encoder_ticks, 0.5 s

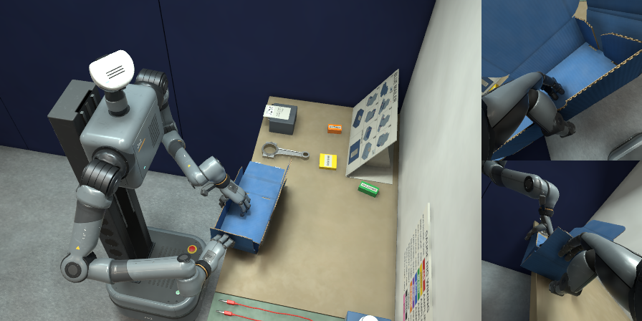R joints -16 43 2 118 106 -64 -72, 411 -199 896, 17 51 -84, 26 80 54, 58, tips 16 10 123, 27 84 125, 6 84 125, -16 83 121. L joints -6 13 -48 116 -15 -81 43, 400 31 824, -13 0 -99, -99 9 13, 65, tips 17 -6 123, 27 -89 125, 6 -86 124, -16 -82 121. Torso joints 706. Base. Camera 709 -998 2406, -16 62 -77, 97 23 -2
1861,2533,2070,3396,3253,1323,1234,58,16,10,123,27,84,125,6,84,125,-16,83,121,1982,2199,1499,3373,1876,1129,2542,65,17,-6,123,27,-89,125,6,-86,124,-16,-82,121,706,0,0,2048

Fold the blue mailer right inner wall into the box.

1980,2569,1962,3403,3167,1307,1330,58,16,10,123,27,84,125,6,84,124,-15,84,121,1987,2195,1502,3358,1890,1120,2537,64,17,-7,123,27,-88,124,6,-86,124,-16,-82,121,706,0,0,2048
